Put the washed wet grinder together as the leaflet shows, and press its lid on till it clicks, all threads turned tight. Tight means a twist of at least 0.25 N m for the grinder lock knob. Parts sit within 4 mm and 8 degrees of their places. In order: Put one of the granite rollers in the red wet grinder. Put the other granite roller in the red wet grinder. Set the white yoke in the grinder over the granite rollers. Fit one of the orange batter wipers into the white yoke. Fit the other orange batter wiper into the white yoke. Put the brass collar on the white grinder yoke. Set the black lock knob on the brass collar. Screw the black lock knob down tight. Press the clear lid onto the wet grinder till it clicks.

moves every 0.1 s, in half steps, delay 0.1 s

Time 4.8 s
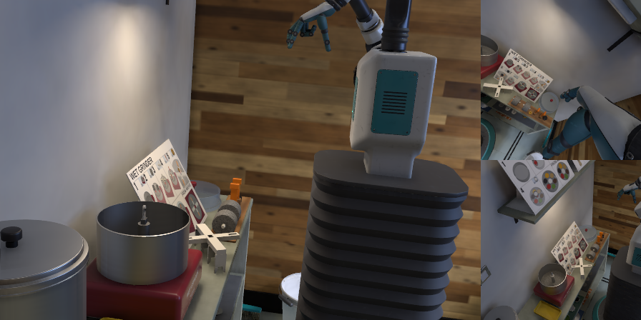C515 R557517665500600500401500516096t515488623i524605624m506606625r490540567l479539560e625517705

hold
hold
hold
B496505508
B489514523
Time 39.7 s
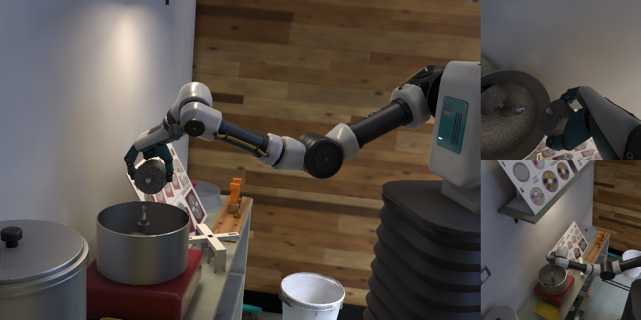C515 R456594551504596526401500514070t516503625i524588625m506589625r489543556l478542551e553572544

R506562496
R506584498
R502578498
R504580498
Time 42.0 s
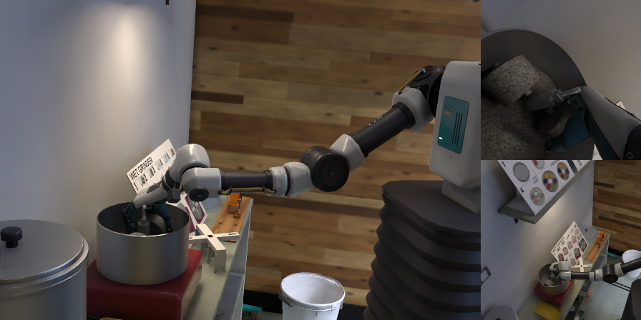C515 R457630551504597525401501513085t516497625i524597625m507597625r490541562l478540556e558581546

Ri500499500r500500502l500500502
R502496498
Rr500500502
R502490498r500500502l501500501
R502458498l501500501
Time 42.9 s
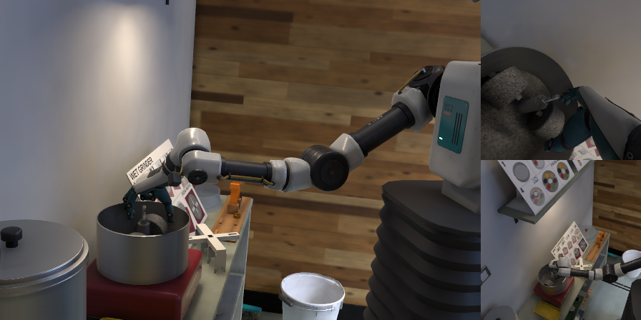C515 R457616551504597525401500513084t516498625i524596625m507597625r490540566l479539559e557579545

R516418531502498500500
R528444562502496500500
R542474589502492500500
R549490600502488500500
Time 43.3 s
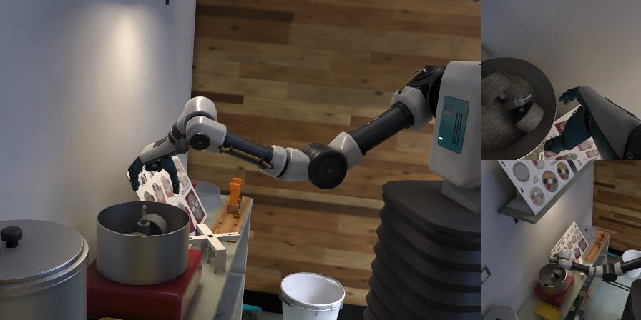C515 R461602560503597526401500511084t516498625i524596625m507597625r490540566l479539559e559583552

R553494600504486500500
R557500596506480498500
R562508589506472498500
R561518578506466498500
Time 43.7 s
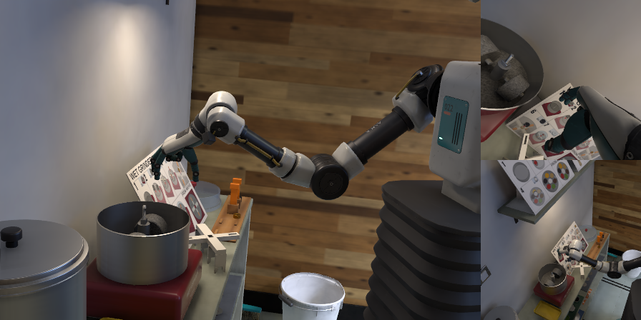C515 R472602581499596529400500498084t516498625i524596625m507597625r490540566l479539559e567594570

R555530566504462498500
R548544554498462496500
R543558547492464493500
R539574545485470491500
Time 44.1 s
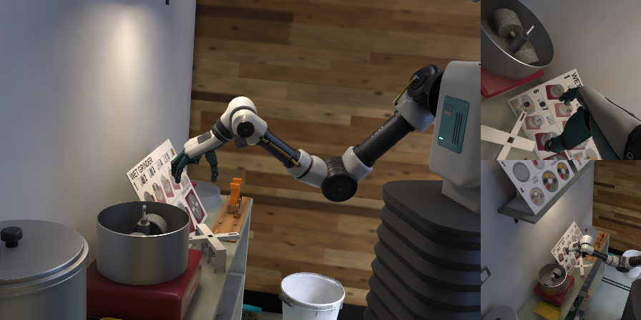C515 R482610594493595529404501472084t516498625i524596625m507597625r490540566l479539559e580599593

R537586549477478488500
R530590554469490488500
R524582558465502489500
R519562549470506494500
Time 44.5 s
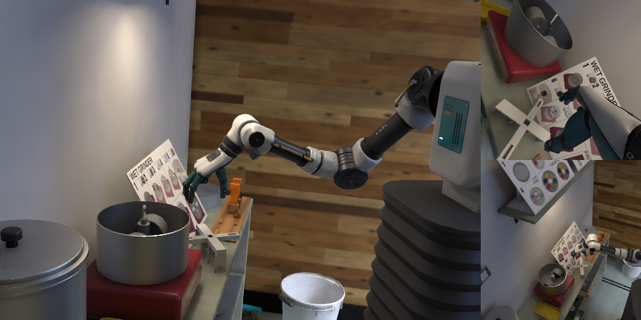C515 R489628604497599512409502459084t516498625i524596625m507597625r490540566l479539559e591594613

R512536531482506497500
R507516515492504499500
R504504502496502500500
hold
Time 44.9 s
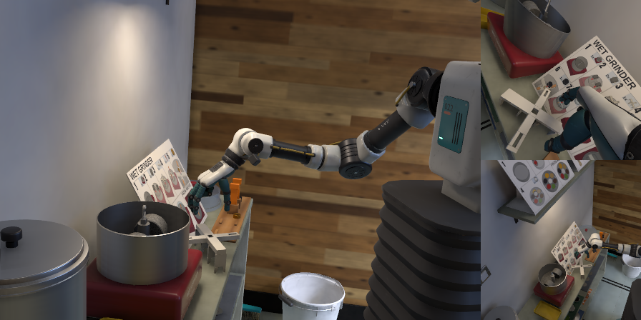C515 R492635609500600500408500462084t516498625i524596625m507597625r490540566l479539559e593591618

hold
R500496500
hold
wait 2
R497524490502500500500t499511500i500488500m500488500
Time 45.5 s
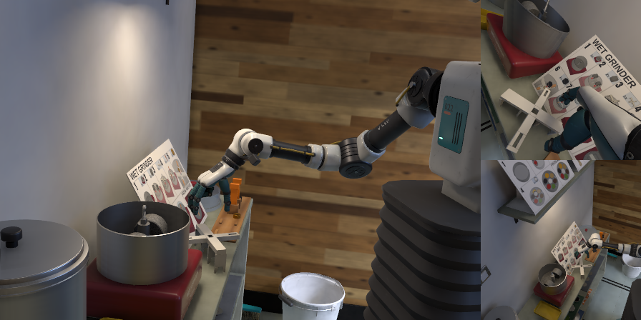C515 R491636609500600499408500462084t516498625i524596625m507597625r490540566l479539559e593591618

R491550483
R491562481t500510500i500489500m500488500
R493554487t500509500i500490500m500489500
R496544494t500509500i500495500m500495500
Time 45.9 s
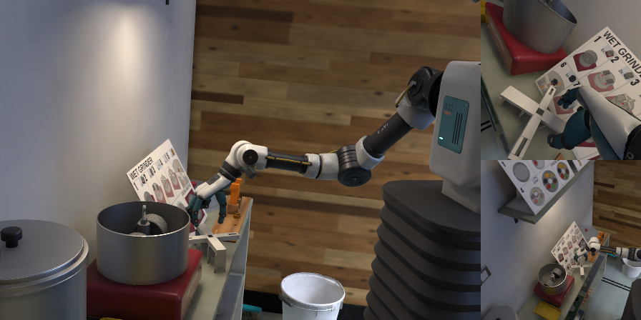C515 R490646607500600500408500462059t515509625i524583625m507583625r490540566l479539559e591595611

R500534498i500495500m500495500
R502518500t500505499i500496499m500496499r500500499
R504510498t500501500i500498500m500498500r501500500
Rt501509498i500495499m500495499r500500499
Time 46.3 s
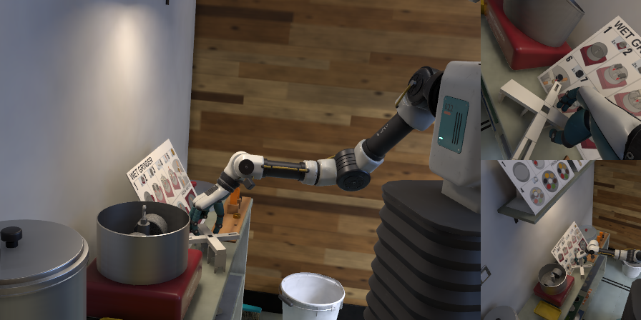C515 R489653606500600500408500462043t515518624i524575625m506576625r490540566l479539559e590598607

R502498498t500499500i500501500m500501500r500500501
Rt500498500m500501500r499500500
hold
hold
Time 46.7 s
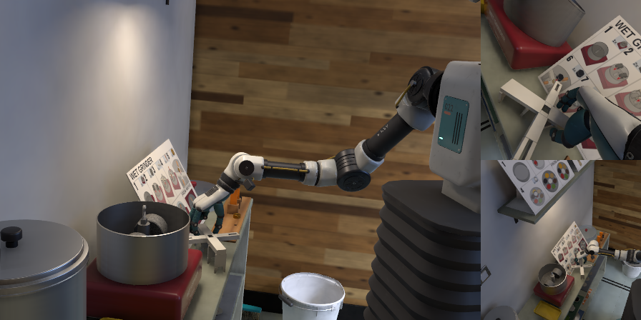C515 R489653606500600500408500462044t515518624i524576625m507576625r489540566l479539559e590598607

hold
Rt500505500i500496500m500496500r501500500
hold
Ri500496500m500496500
Rt500504500i500496500m500496500
Rm500496500
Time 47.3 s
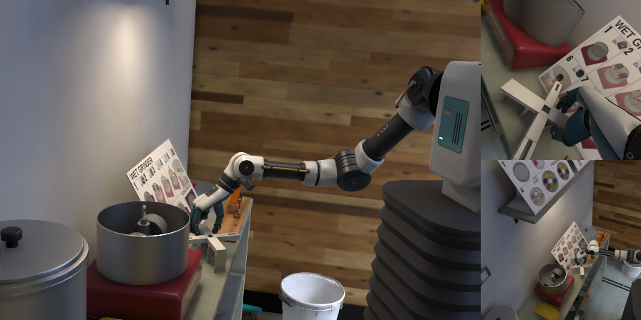C515 R489653606500600500408500462033t515523624i524571625m506571625r490540566l479539559e590598607

Rt500503500i500496500m500496500
Rt500504500i500496500m500496500
Rm500496500
Rt500499500i500496500m500496500
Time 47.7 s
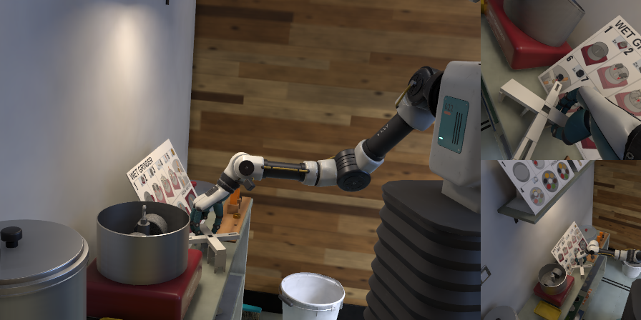C515 R489653606500600500408500462026t515526624i524567625m506567625r490540566l479539559e590598607

Rt500503499i500499500m500499499
Rt501512497i499497499m500496498r500500498l500500499
R502492498t501520494i499494498m499494497r500500497l500500497
R500462498502500500500t502520494i499492498m499492497
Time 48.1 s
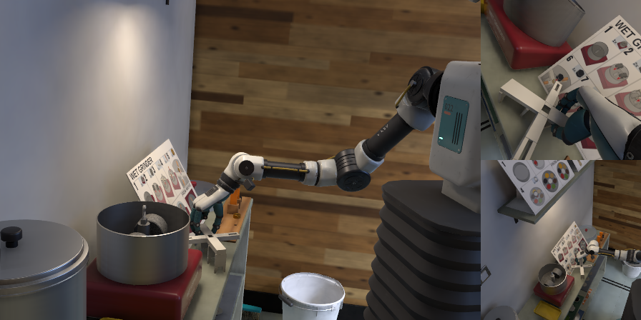C515 R489653606500600500408500462024t515528624i523566625m506566625r490540564l479539558e590598607

R498428496504500498500i499491498m499491497r500500497l501500497
R491400489509500493500r500500497
R483388483513500487500t501518495l501501498
R479380478515502487500i499491497m500491497r500500497l500500498
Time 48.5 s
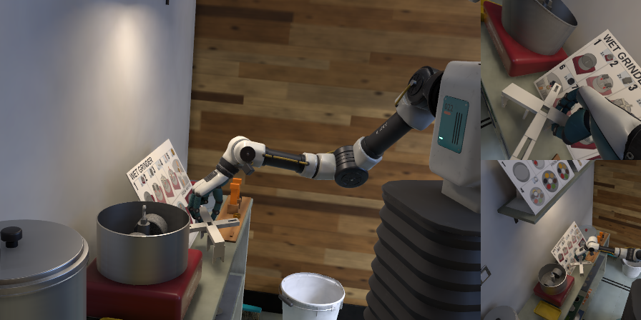C515 R487635605505600506408506462023t515528624i523566625m506566625r491540561l479540555e586595608

R480380476515506487500
R482382475513512487500r499500497l500500498
R482382473509518489500
R482386465507524492500
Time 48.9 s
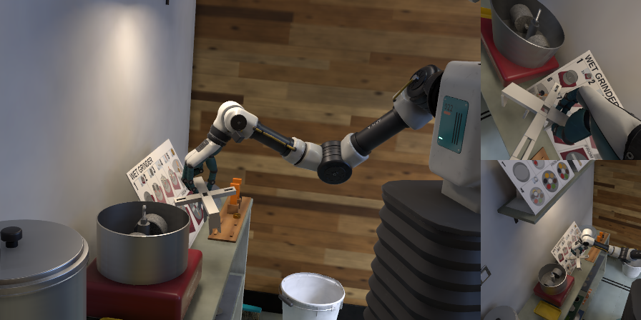C515 R483612601514598514406517471023t515528624i523566625m506566625r490540558l479540552e572590599

R477388454502528494500r500501499l500501499
R470402436498532498500
R461418421494532504500
R456444409491530507500r500502499l500501499
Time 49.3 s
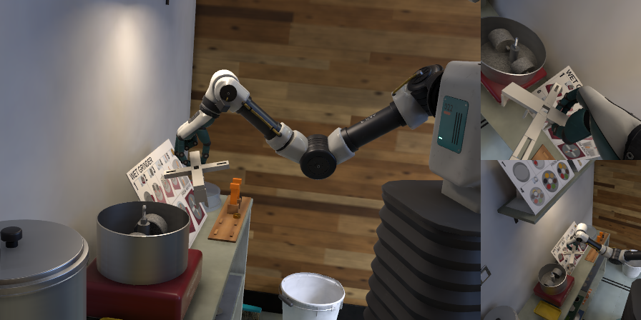C515 R477593589518598509402518492023t515528624i523566625m506566625r490541557l478541551e559583583

R453460404489526509500
R453474400489522511500
R453482398489518513500
R457492395489512515500
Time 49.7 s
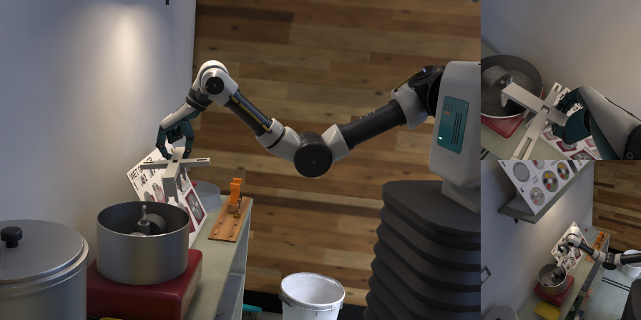C515 R466587568511599499401511507023t515528624i523566625m506566625r490542556l478542551e553577565

R459500395491510515500
R463510397491508515500
R468520410491506513500
R480538440493502510500
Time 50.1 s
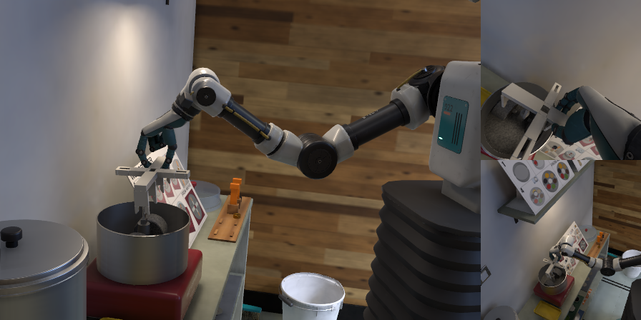C515 R457590548501600492401502512023t515528624i523566625m506566625r490542556l478542551e553575551

R494552475
R502548496
R504528500
R502508500
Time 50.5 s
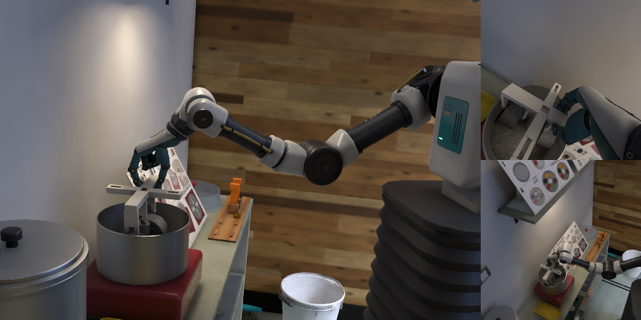C515 R456599545499600491401500512023t515528624i523566625m506566625r490542556l478542551e556578550

R502500498
hold
hold
hold
Rt500518494
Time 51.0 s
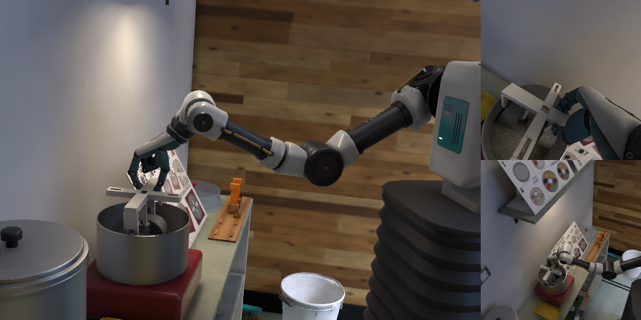C515 R456600545499600491401500512023t515528624i523566625m506566625r490542556l478542551e556579550

hold
hold
hold
R504506502494500504500
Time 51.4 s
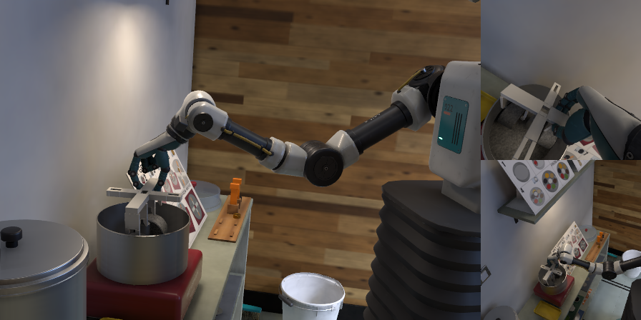C515 R456600545499600491401500512023t515528624i523566625m506566625r490542556l478542551e556579550

R506516504489500507500
R506526504491500507500
R504524502
R502528500498498502500
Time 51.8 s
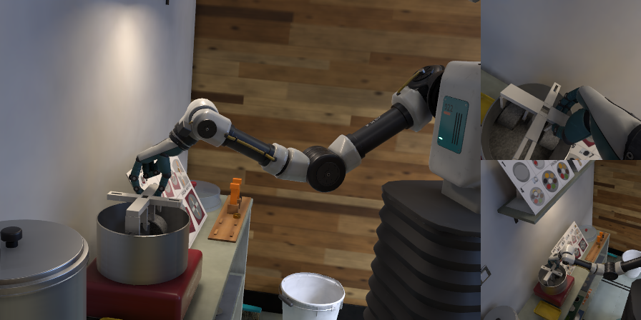C515 R456605545495599486401497512023t514528624i523566625m506566625r490542556l478542551e559583553

R502528498
R502528498
R504526498
R504522498
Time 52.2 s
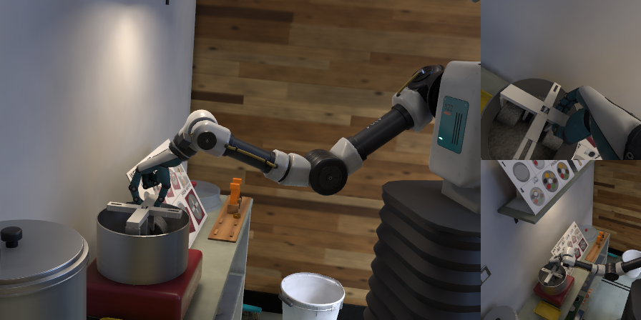C515 R456612545495599485401497512023t514528624i523566625m506566625r490542556l478542551e560585553

R502516498
R502514498
R502514498
R502510498
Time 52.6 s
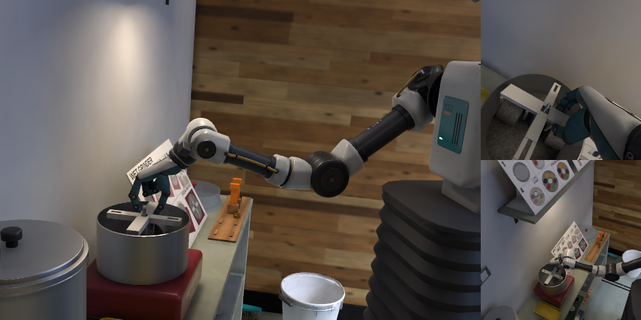C515 R456616545495599485401497512023t514528624i523566625m506566625r490542556l478542551e561586553

R502504498
hold
Rt502518495i499491497
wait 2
Rt501509498i500495499m500496499
Rt499500500i500500501m500499500
Rt500498500i500502500m500502500
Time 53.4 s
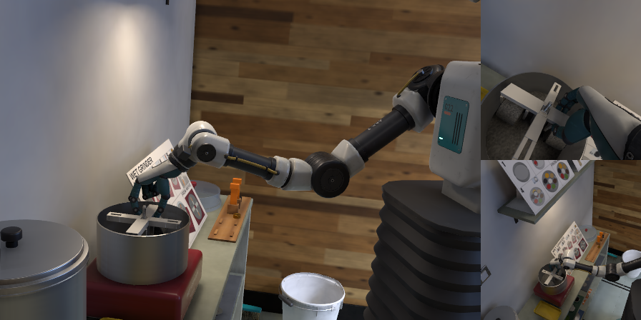C515 R456617545495599485401497512025t515527624i524567625m506566625r490542556l478542551e561586554

Rt500496500i500504500m500504500
Rt500491500i500509500m500509500r500499502l500499501
Rm500509500r500497503l501497503
Rm500505500r500499506l500499504
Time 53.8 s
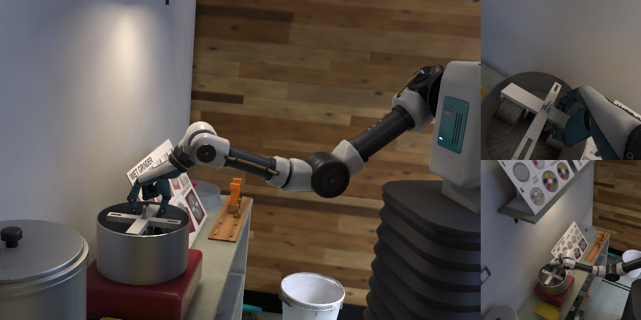C515 R456617545495599485401497512041t515519624i523575625m506575625r490541558l478540552e561587554

Rr500499504l500499503
Rr500500503l501500505
Rr500500502l501499504
Rr500500502l501500504
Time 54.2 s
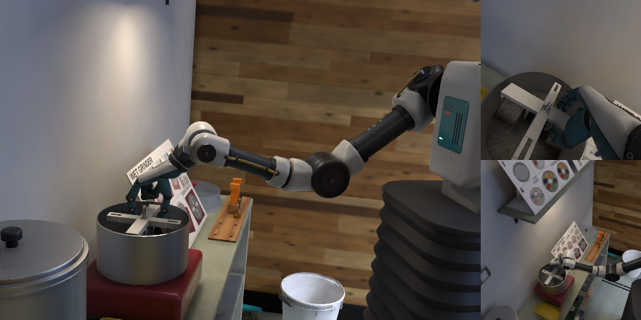C515 R456617545495599485401497512044t515517624i523576625m506576625r490540562l479539557e561587554

Rr500500502l500500502
Rr500500502
Rr500500502
hold
R502476498t500499500i500501500m500501500
R502442500
